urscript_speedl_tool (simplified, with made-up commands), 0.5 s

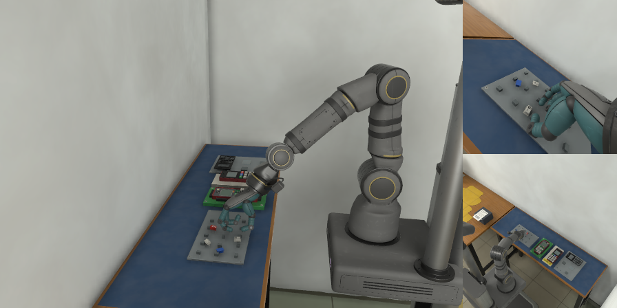R 11 520 844, 0 96 -27, -100 1 3, 10, tips 14 23 91, 15 55 92, 5 36 62. Base. Camera 538, 0 35 94, 100 0 0

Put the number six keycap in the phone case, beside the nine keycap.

speedl(in_tool([0.003, -0.001, 0.003, 0.00, 0.00, 0.00]), a=5)
rq_move(222)
set_thumb([0.000, 0.000, 0.000])
set_index([0.000, 0.000, 0.000])
set_middle([0.000, 0.000, 0.000])
set_base([0.000, 0.000, 0.000])
